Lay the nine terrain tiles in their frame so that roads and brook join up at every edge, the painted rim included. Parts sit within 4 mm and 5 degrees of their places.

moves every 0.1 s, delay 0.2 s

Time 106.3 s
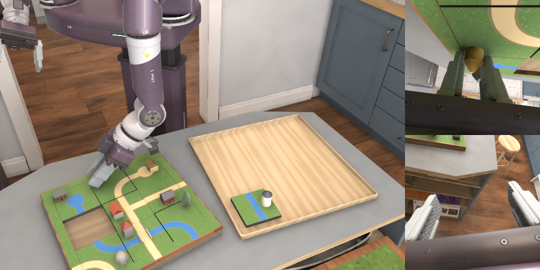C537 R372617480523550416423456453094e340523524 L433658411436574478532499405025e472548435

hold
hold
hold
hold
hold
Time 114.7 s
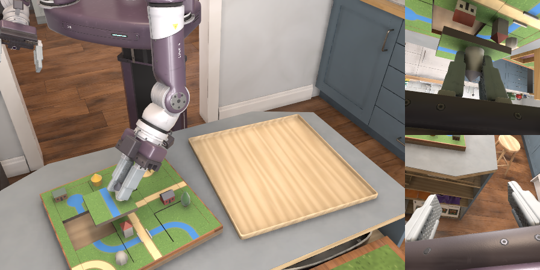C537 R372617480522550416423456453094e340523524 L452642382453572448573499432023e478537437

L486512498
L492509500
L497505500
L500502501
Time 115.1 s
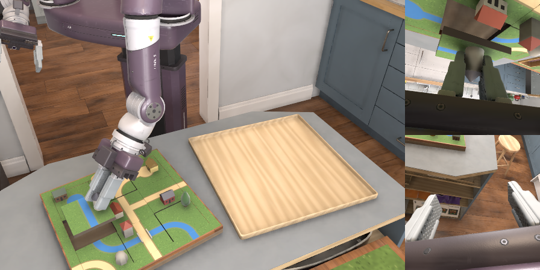C537 R372617480522550416423456453094e340523524 L443648380454572447575500434023e472542435

hold
hold
hold
L500499500
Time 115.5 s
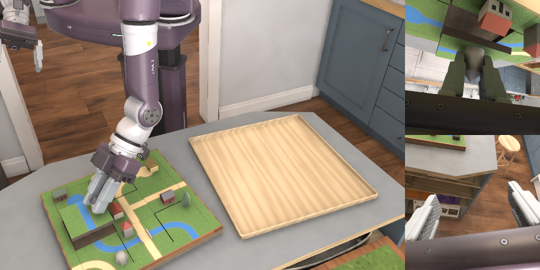C537 R372617480523550416423456453094e340523524 L443649380454572447575499434023e472543435

hold
L501502501
L501506501
L501508500
L501508500
L501507501
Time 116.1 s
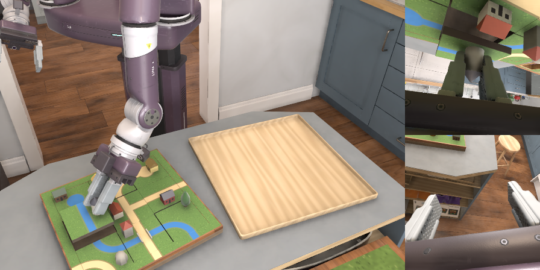C537 R372617480523550416423456453094e340523524 L443651380454572448575500434023e472545434

L500506501
L500505501
L500504501
L501504501
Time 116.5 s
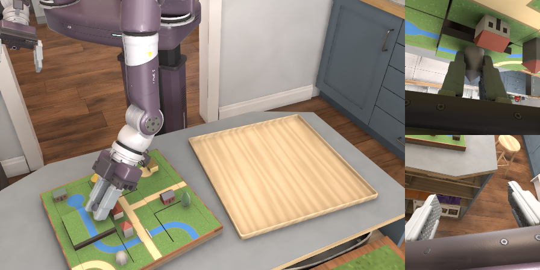C537 R372617480523550416423456453094e340523524 L443655380454572447575499434023e472548434

L501504501
L500504501
L500503501
hold
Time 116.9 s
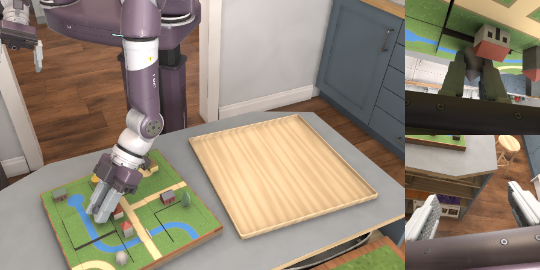C537 R372617480523550416423456453094e340523524 L443657380454572447575499434023e471551433

hold
L501499501
hold
hold
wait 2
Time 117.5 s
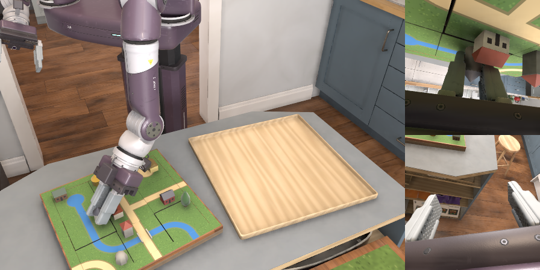C537 R372617480523550416423456453094e340523524 L443658380454572447575499434023e472551433

L501499501
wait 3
L501499500499500500510
L501499500499500500508
hold
L500499501
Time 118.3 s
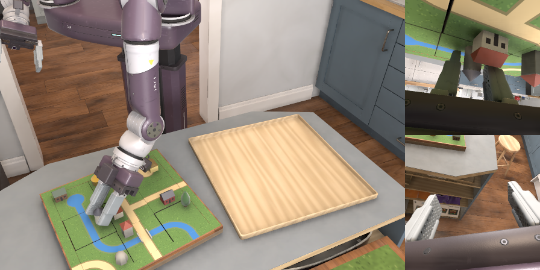C537 R372617480523550416423456453094e340523524 L443658380454571447575499434031e472551433

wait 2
L500496501
L501491501
L501485501
L500478501
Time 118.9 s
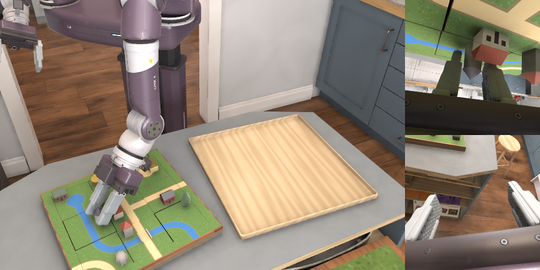C537 R372617480523550416423456453094e340523524 L443656380454571447575499434031e472550434

L500473501
L500469501500500501540
L500468505500502501540
L500468511500504500540
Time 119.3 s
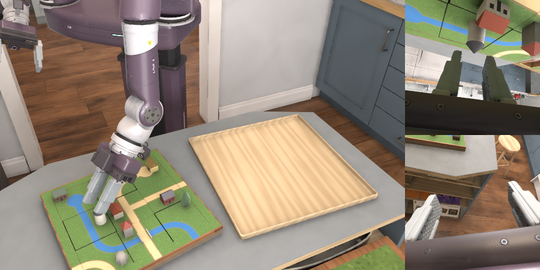C537 R372617480523550416423456453094e340523524 L443645380454571447575499434043e472539436

L501468521501507500522
L502469531501510500500
L502471540500513500500
L501476546500515500500
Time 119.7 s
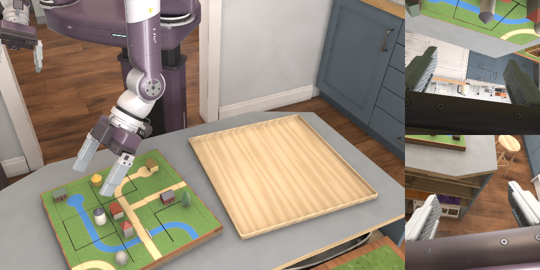C537 R372617480523550416423456453094e340523524 L443631389449571452568499427094e474525443

L501484549501516500500
L501490550501516501500
L502495550500516501500
L502499550500517501500
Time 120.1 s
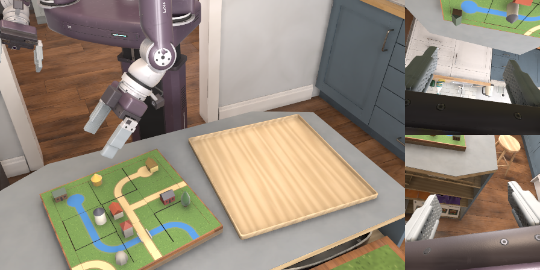C537 R372617480523550416423456453094e340523524 L444623410440572464551499414094e479516450

L503500550501517500500
L503500549501516500500
L502500545501514500500
L501500537501512501500
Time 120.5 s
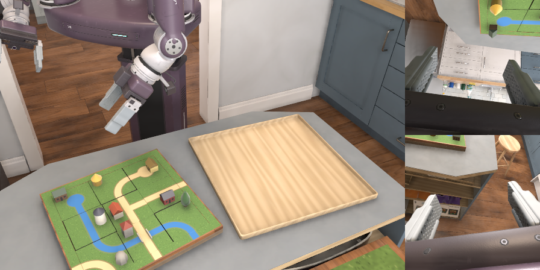C537 R372617480523550416423456453094e340523524 L445623434433572481526498403094e483513454

L501500526501509501500
L501500516501505500500
hold
L500500503500501500500
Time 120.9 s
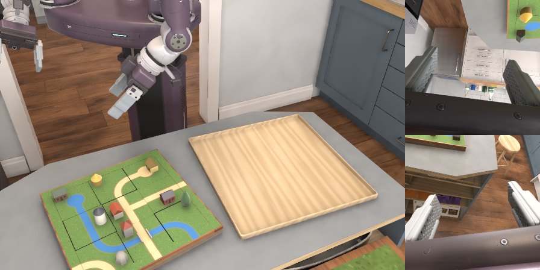C537 R372617480523550416423456453094e340523524 L445623443431572488516499401094e485513456

hold
hold
hold
hold
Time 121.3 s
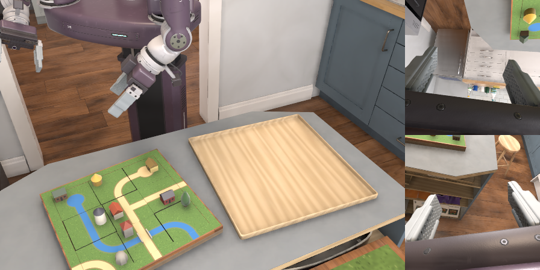C537 R372617480523550416423456453094e340523524 L445623443431572489515499401094e485513456

hold
hold
hold
hold
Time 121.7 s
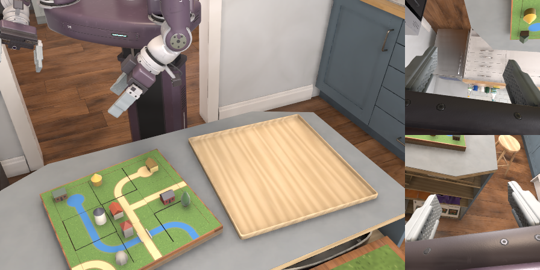C537 R372617480523550416423456453094e340523524 L445623443431572489515499401094e485513456

hold
hold
hold
hold
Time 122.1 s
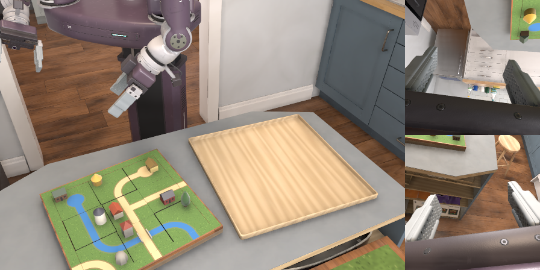C537 R372617480523550416423456453094e340523524 L445623443431572489515499401094e485513456

done
